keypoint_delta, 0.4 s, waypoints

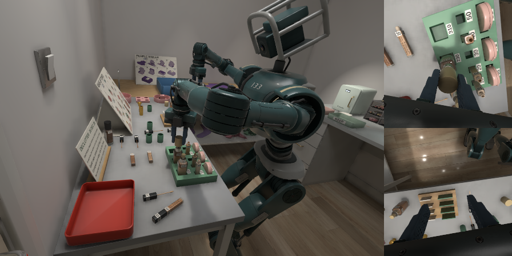R 53 274 1098, 0 100 0, 37 0 -93, 68. L -11 376 660, 0 100 1, 97 0 -23, 30. Base. Camera 1305, 5 43 90, 99 -11 0

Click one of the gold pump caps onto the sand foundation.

L500510500492501502508500498
